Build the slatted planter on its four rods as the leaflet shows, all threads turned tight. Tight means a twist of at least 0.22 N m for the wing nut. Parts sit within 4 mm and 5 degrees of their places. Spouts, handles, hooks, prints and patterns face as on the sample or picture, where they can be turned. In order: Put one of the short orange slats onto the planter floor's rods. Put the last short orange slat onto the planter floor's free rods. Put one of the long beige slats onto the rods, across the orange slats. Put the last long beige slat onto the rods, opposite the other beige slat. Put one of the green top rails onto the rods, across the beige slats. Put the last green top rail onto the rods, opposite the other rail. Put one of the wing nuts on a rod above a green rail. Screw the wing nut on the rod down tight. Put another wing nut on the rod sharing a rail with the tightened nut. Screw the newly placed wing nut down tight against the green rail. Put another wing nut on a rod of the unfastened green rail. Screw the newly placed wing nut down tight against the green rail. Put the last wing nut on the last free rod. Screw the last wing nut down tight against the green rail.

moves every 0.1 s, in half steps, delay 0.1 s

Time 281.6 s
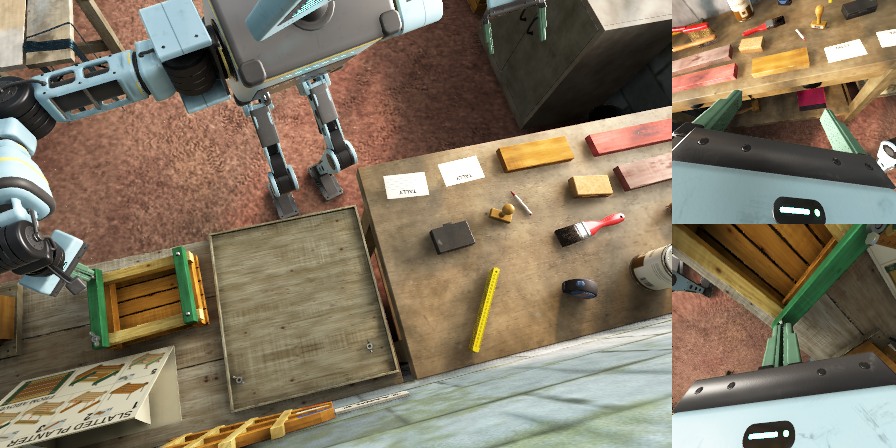C570 R379705296500600500459499409002e355662369 L625691441525558422408538499110e569716514

hold
hold
hold
R501514497501530502500
R501514497500560500500
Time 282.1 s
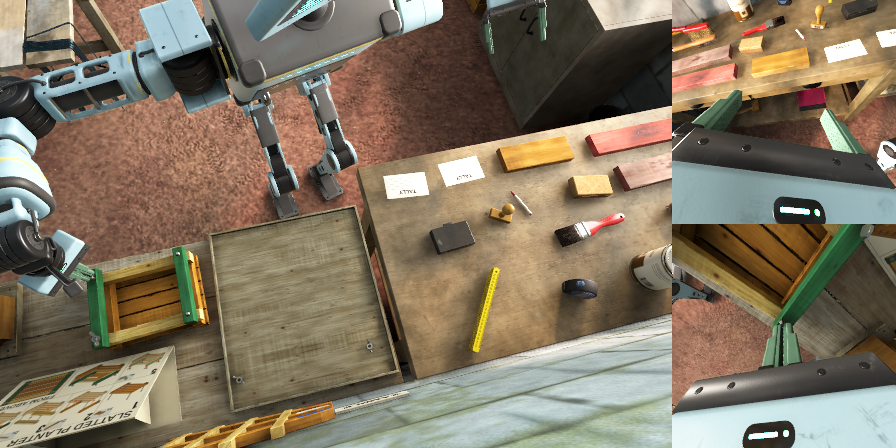C570 R379705296499600499456499410002e355662369 L625691441525558422408538499110e569716514

R501514497500572500500e501506497 Le499500498
R501514497500570500500
R501514497500544500500
R501514497500516500500
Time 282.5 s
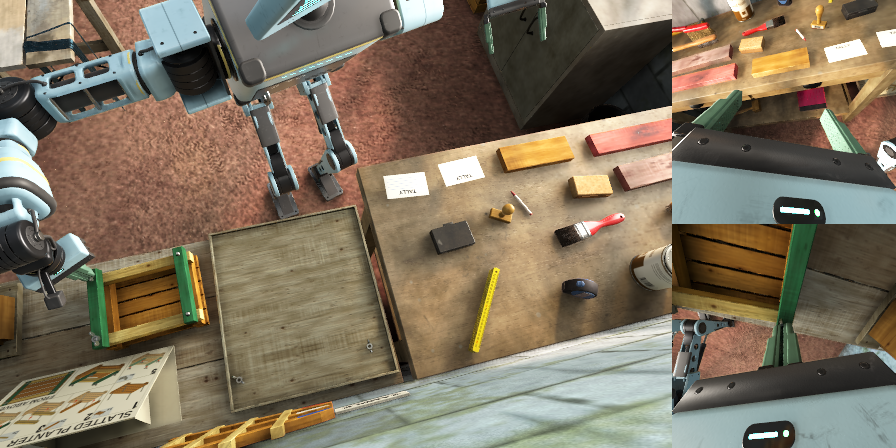C570 R379705297499600500420499440002e355663369 L625691441525558422408538499110e569716514

hold
hold
hold
R501514497500530500500
R501514497500562500500
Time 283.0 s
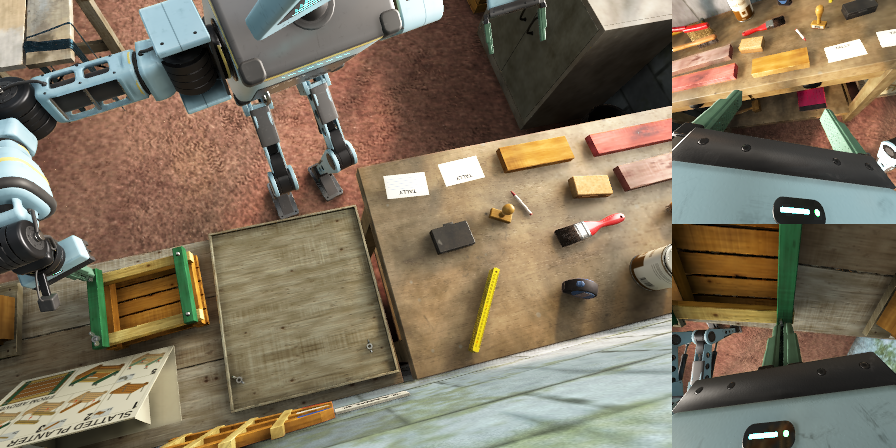C570 R379705297499600500416499446002e355663369 L625691441525558422408538499110e569716514

R501514497500574500500
R501514497500568500500
R501514497500544500500
hold
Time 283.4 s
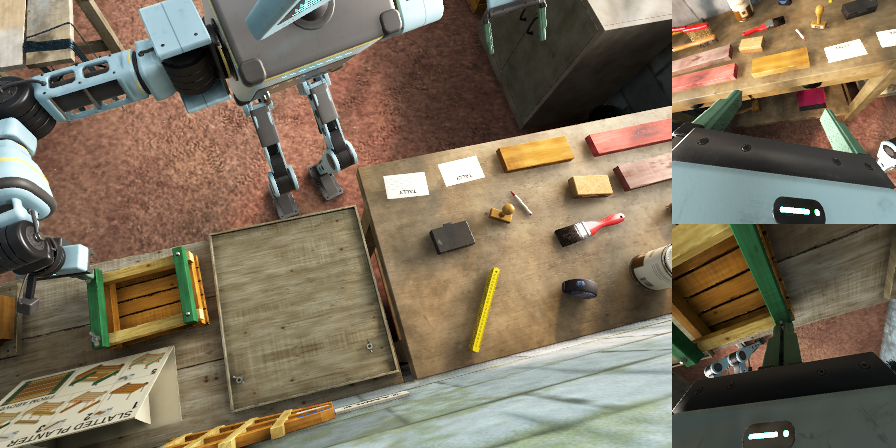C570 R379705297499600500400499491002e355662369 L625691441525558422408538499110e569716514

hold
hold
hold
R501514497500530500500
R501514497500562500500
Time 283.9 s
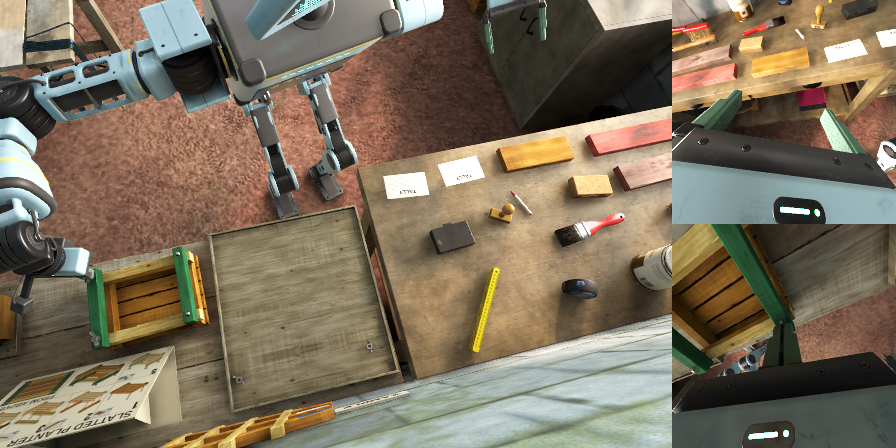C570 R379705297499600500400499498002e355662369 L625691441525558422408538499110e569716514

R501514497498572501500e500506500 Le499500498
R501514497498568501500e500508500
R500514496498544501500
hold
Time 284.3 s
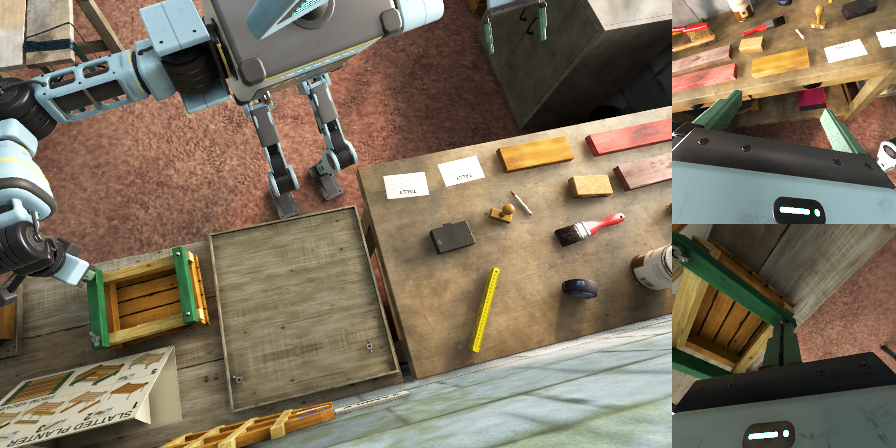C570 R379705297499600500410499544002e355663369 L625691441525558422408538499110e569716514

R498514497498504501500
hold
hold
R499514498498530501500
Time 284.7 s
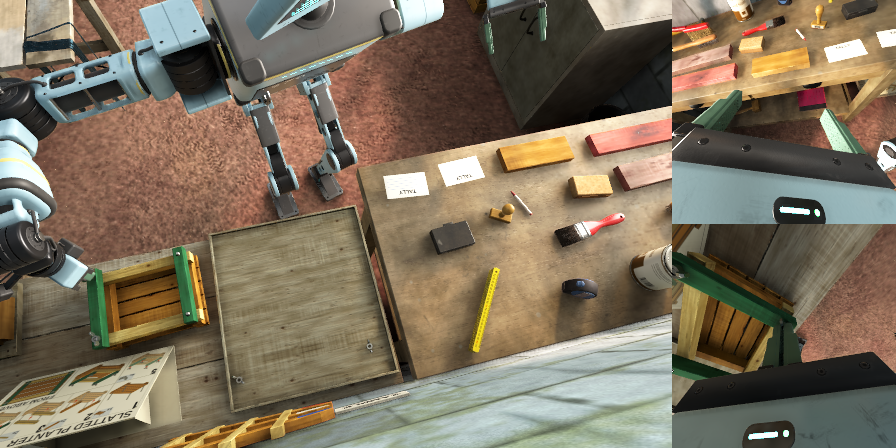C570 R379705297500600500414499551002e355663369 L625691441525558422408538499110e569716514

R498514497498562501500
R498514497498574501500
R498514497498568501500
R499514498499544503500
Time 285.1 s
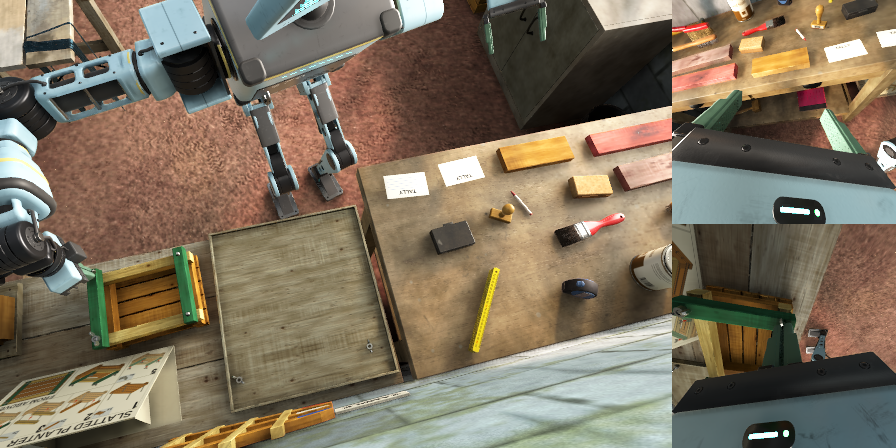C570 R379705296500600500442500581002e355662369 L625691441525558422408538499110e569716514

hold
hold
hold
hold
R499514498499532503500
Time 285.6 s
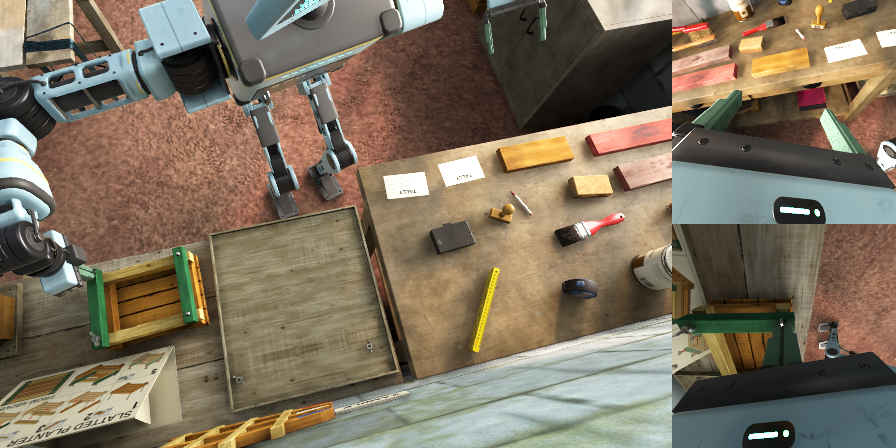C570 R379705296500600500453500588002e355662369 L625691441525558422408538499110e569716514

R499514498499562503500
R499514498499572503500e498504501
R499514498499568503500e499504498
R499514498499544503500e499504498
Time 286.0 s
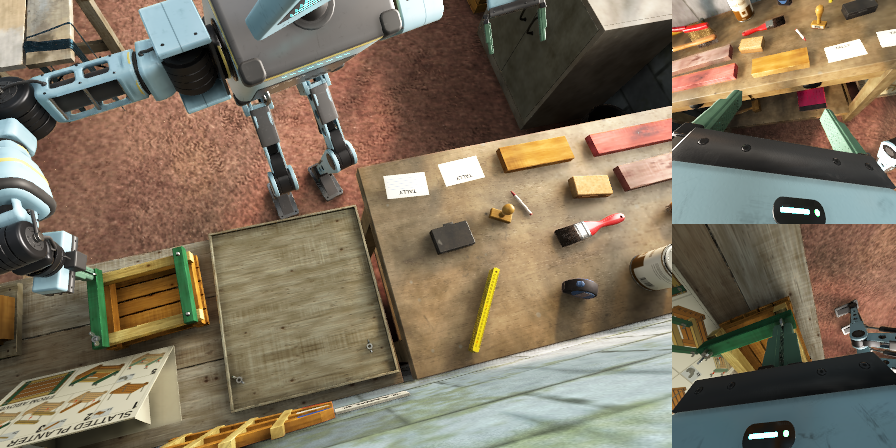C570 R379705296500600500493500600002e355662369 L625691441525558422408538499110e569716514

hold
hold
hold
hold
R497514499501528502500
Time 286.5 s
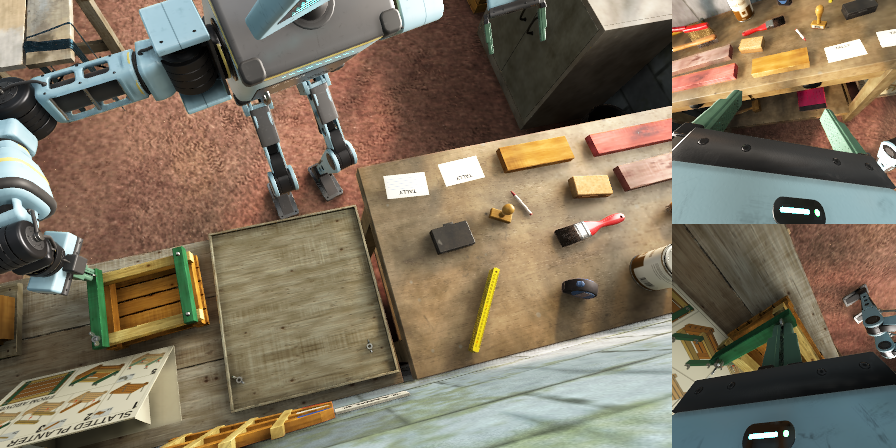C570 R379705296500600499506501600002e355663369 L625691441525558422408538499110e569716514

R497514499501554502500
R497514499501564502500
R499514498501560502500
R499514498501538502500
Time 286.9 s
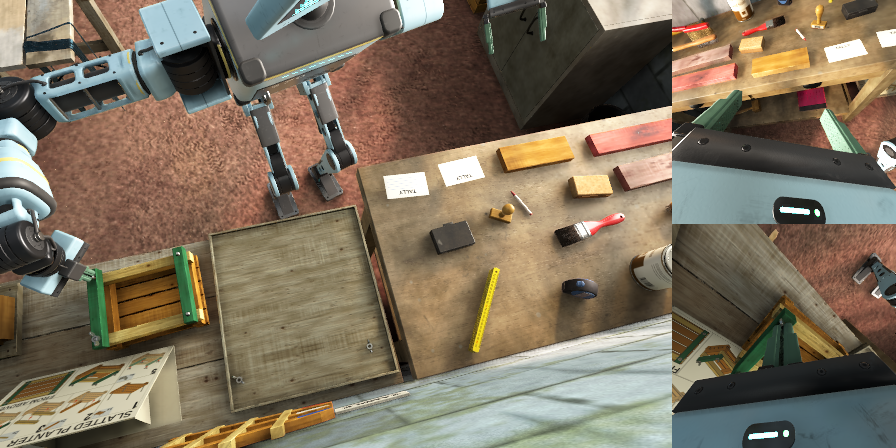C570 R379705296500600499541501591002e355662369 L625691441525558422408538499110e569716514

R497514499501514502500
hold
hold
hold
R497514499501526502500
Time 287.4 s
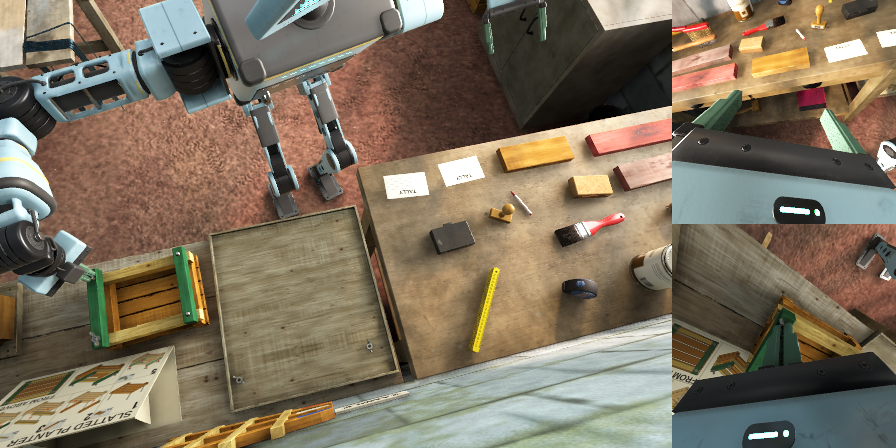C570 R379705296500600499551501586002e355662369 L625691441525558422408538499110e569716514

R497514499501552502500
R497514499501562502500
R498514501501558502500
R498514501501536502500
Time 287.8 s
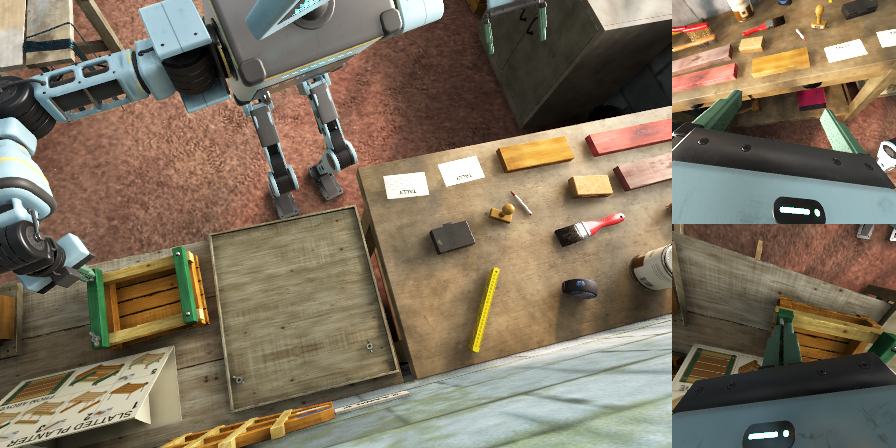C570 R379705296500600499577501563002e355662369 L625691441525558422408538499110e569716514

hold
hold
R498514501503502501500
hold
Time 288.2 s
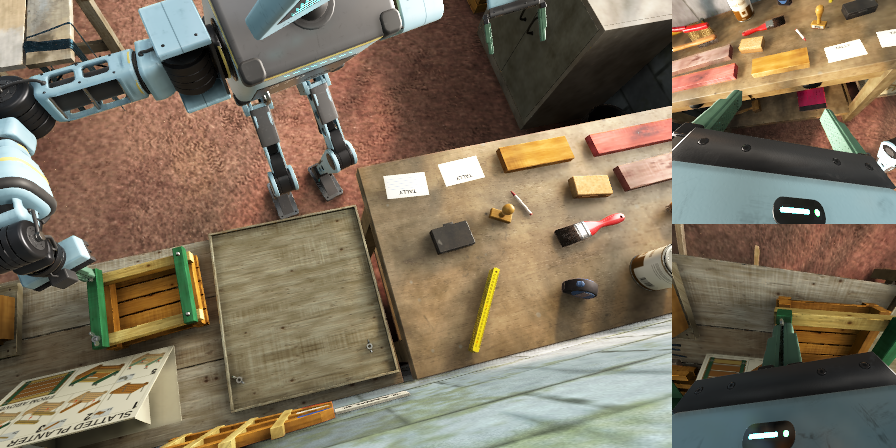C570 R379705296499600499584501555002e355662369 L625691441525558422408538499110e569716514

hold
R500506500501500502500e499508498
R500502500500500500540
R500500500500500500540
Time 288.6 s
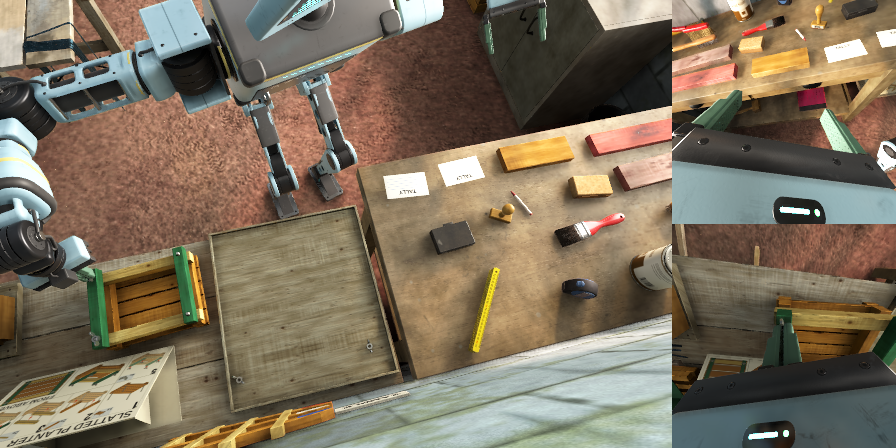C570 R379705296499600499584501554002e355662369 L625691441525558422408538499110e569716514

R500500500500500500540
R500500500500500500527
hold
hold
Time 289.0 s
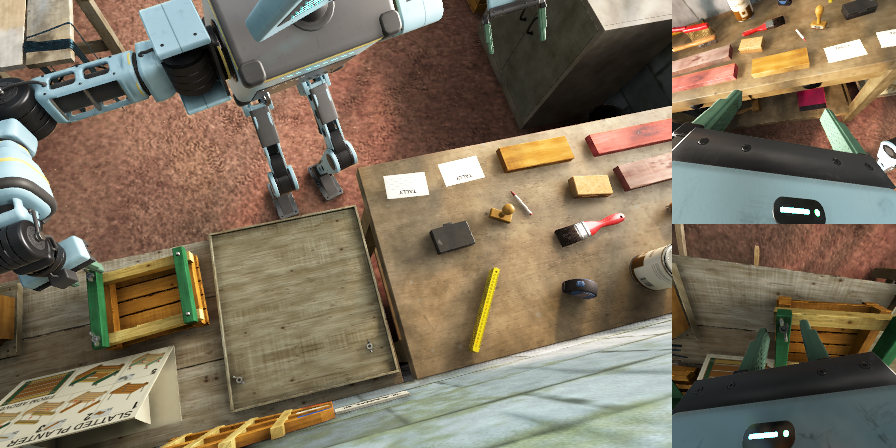C570 R379705296499600499584501554043e355663369 L625691441525558422408538499110e569717514

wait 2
R500500500500456500500
R500500500501412502500
R500500500501396502500
R500500500500394500500
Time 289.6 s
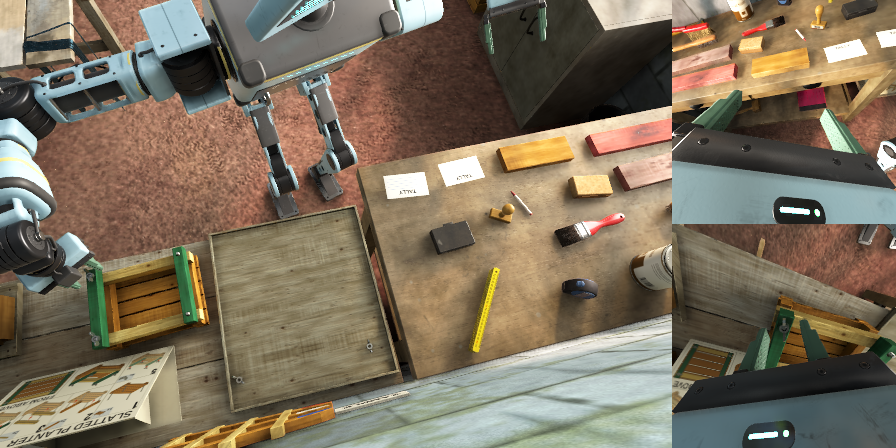C570 R379705296499600499563501578043e355662369 L625691441525558422408538499110e569717514

R500500500500396500500e500504500 Le499500498
R500500500501396502500
R500500500501396502500
R500502500501396502500
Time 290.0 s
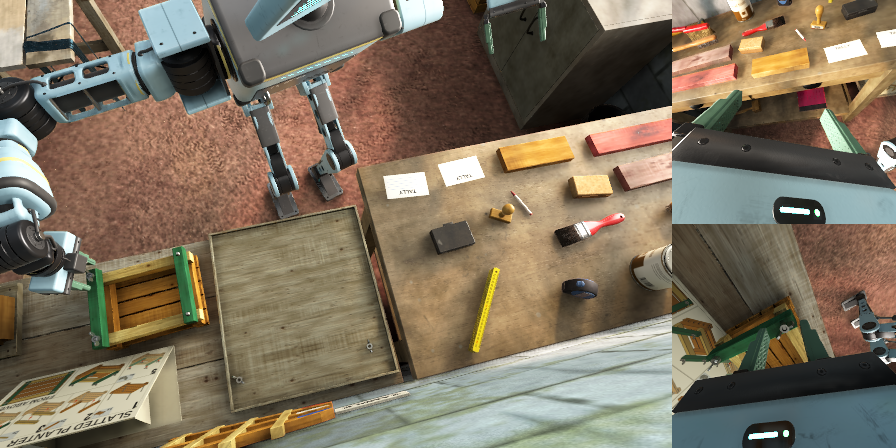C570 R379705296499600499489501599043e355663369 L625691441525558422408538499110e569717514

R500500500500394500500
R500500500500396500500e498504501
R498500501500396500500
R500498500501394502500
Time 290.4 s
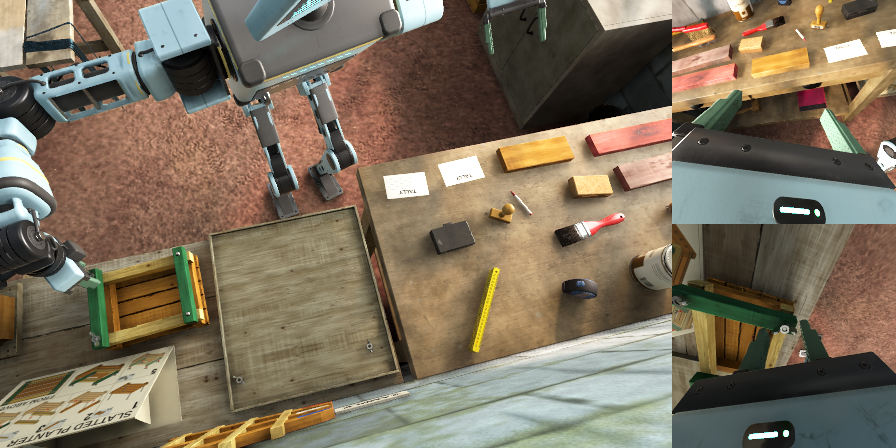C570 R379705296499600499423500563043e355662369 L625691441525558422408538499110e569717514

R500500500501396502500
R500500500501396502500
R498500501500396500500e500506500 Le499500498
R500500500500394500500
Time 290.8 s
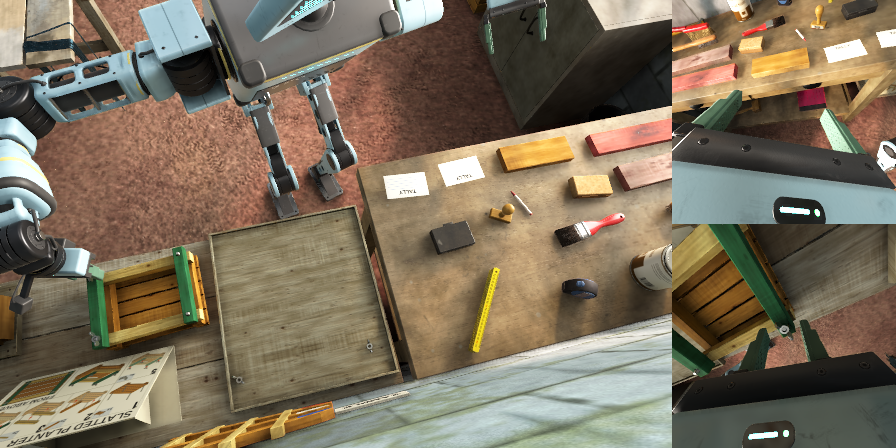C570 R379705296499600499400499490043e355662369 L625691441525558422408538499110e570717514

R500500500501396502500
R500500500503396501500
R500498500502394499500
R500500500500394500500
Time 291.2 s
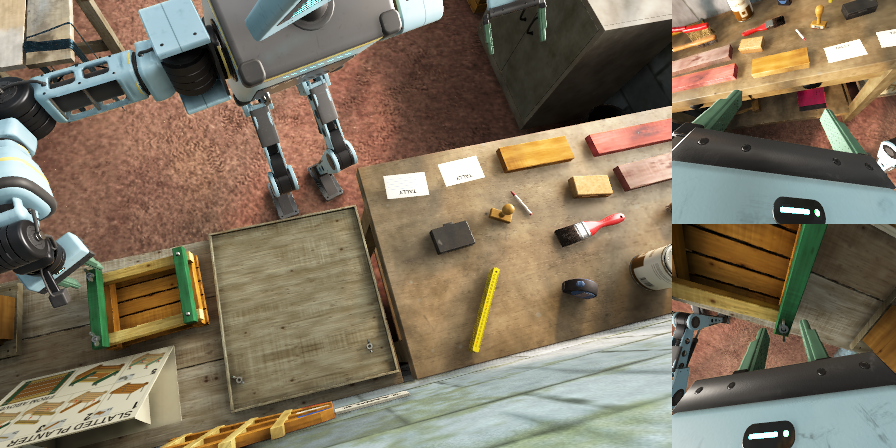C570 R379705296499600499436499423043e355662369 L625691441525558422408538499110e569717514

R500500500501396502500e497504499
R500500500501396502500
R500500500500396500500
R500500500500396500500
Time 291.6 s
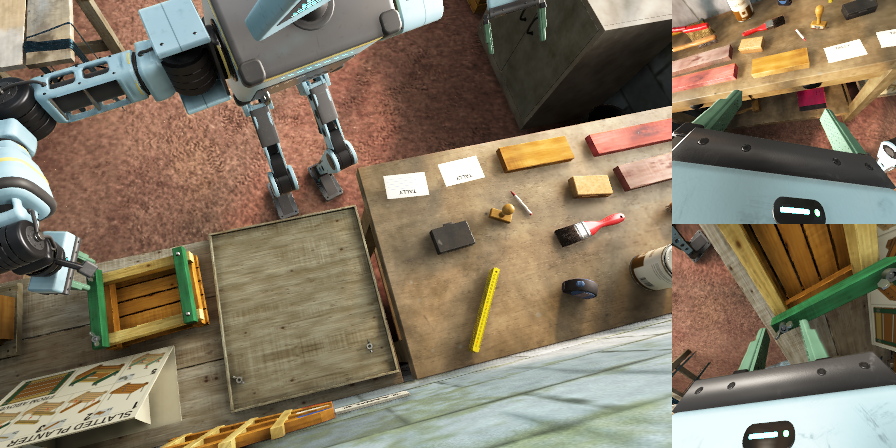C570 R379705296499600499510499400043e355662369 L625691441525558422408538499110e569717514

R500500500501396502500
R500500500501396502500e499504498
R500500500500396500500 Le496496505
R500500500500396500500
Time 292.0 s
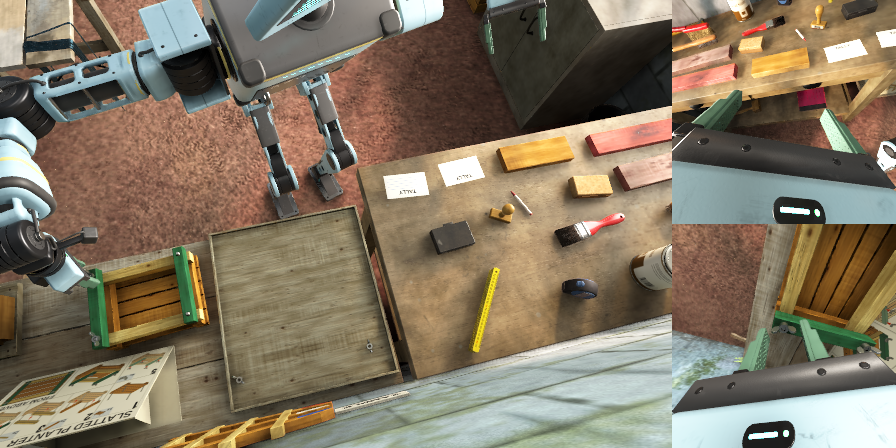C570 R379705296499600499577500437043e355662369 L625691441525558422408538499110e569717514

R498500501501394502500e499502498
R500500500501402502500
R500500500501438502500
R500500500
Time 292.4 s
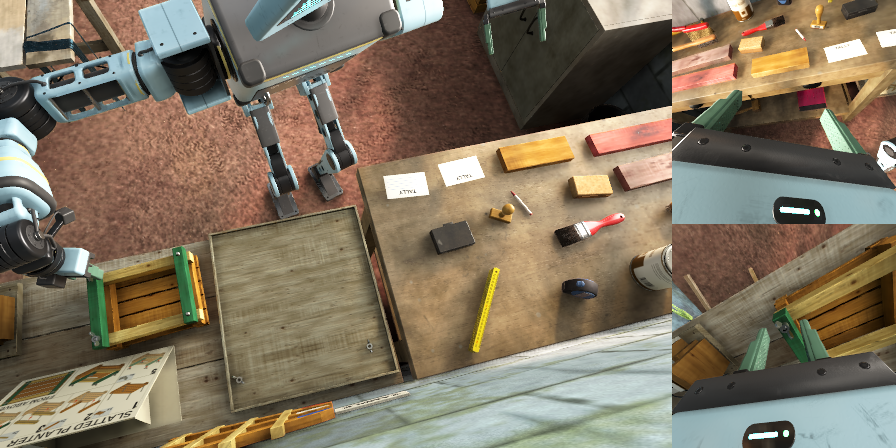C570 R379705296499600499600501508043e355663369 L625691441525558422408538499110e569716514

hold
R500500500500500500460
R500500500502500499460
R500500500502500499460
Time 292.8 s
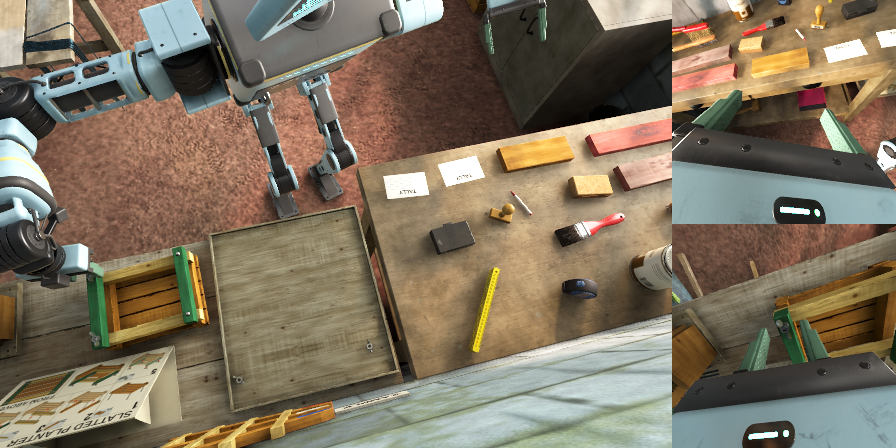C570 R379705296499600499598502518041e355662369 L625691441525558422408538499110e569716514

hold
hold
hold
R500502500
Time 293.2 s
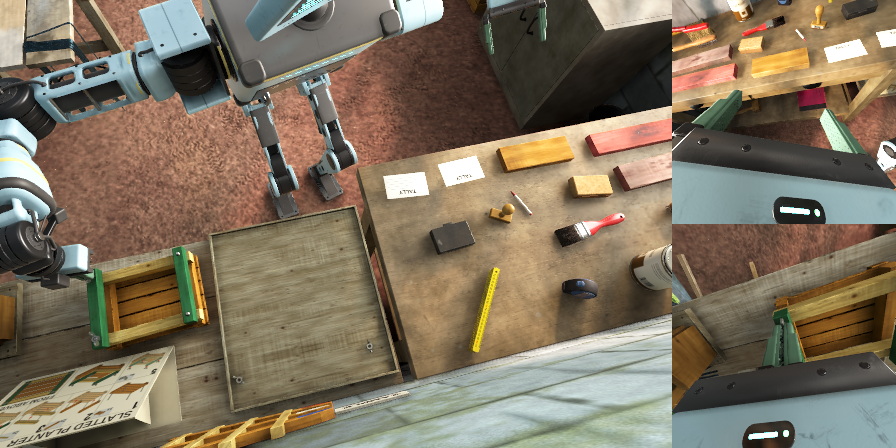C570 R379705296499600500598501518003e355662369 L625691441525558422408538499110e569716514

R500508500
R500514500
R500516500
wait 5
R500516500501504502500
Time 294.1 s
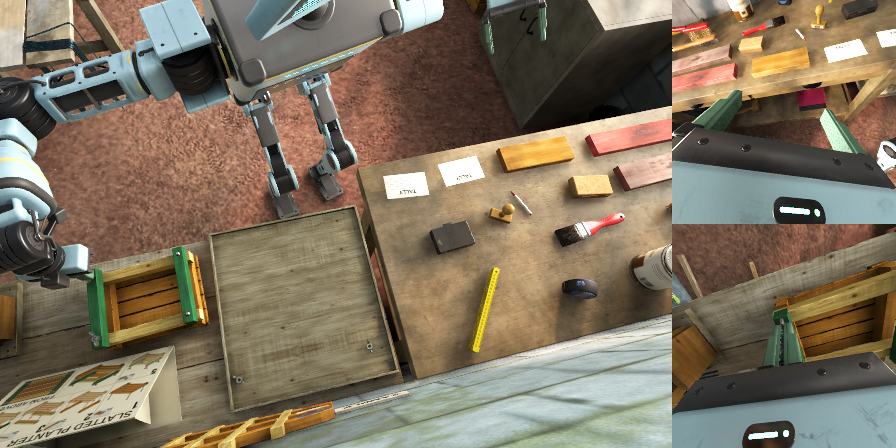C570 R379705296499600500598501517002e355662369 L625691441525558422408538499110e569716514

R500516500501530502500
R500516500501558502500
R500516500501572502500
R500516500498570501500
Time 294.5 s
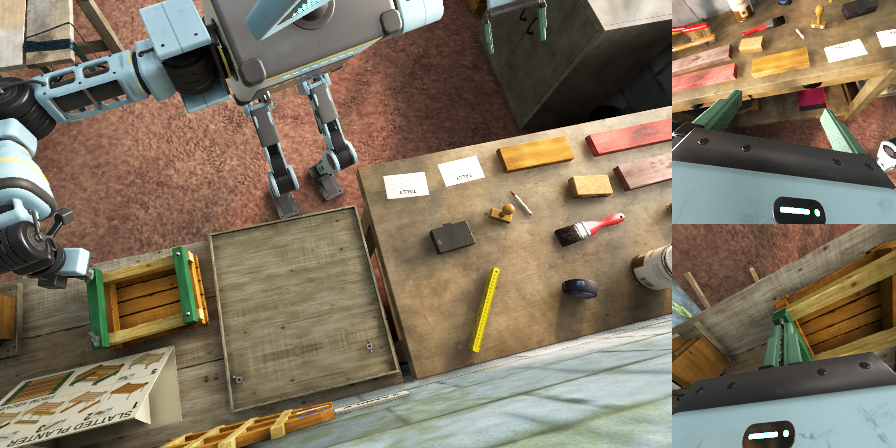C570 R379705296498600500600502496002e355662368 L625691441525558422408538499110e569716514

R500516500498544501500
R500516500500516500500
hold
hold
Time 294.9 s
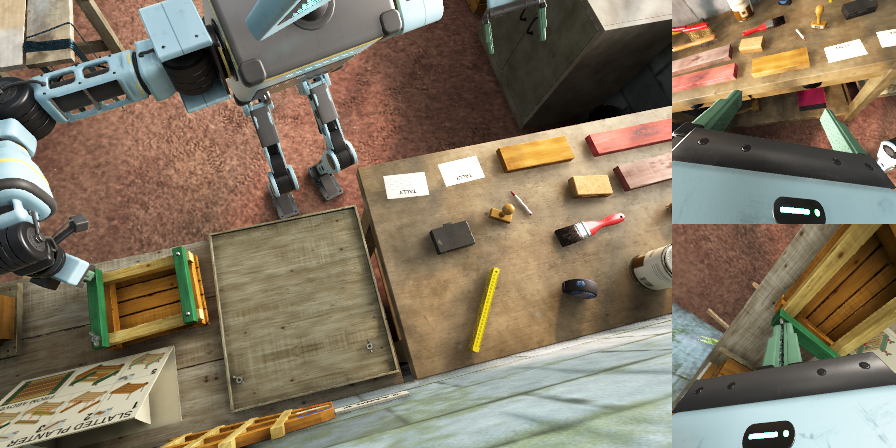C570 R379705296498600500593502463003e355662368 L625691441525558422408538499110e569716514

hold
R500516500498530501500e497506502
R500516500498560501500e497508502
R500516500498572501500
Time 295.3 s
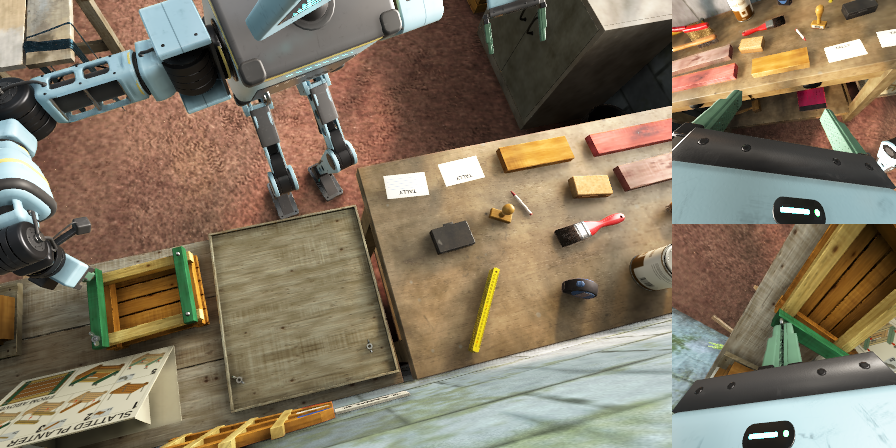C570 R379705296499600500586501450003e355662368 L625691441525558422408538499110e569716514

R500516500498570501500
R500516500499544503500
R500516500499516503500
hold
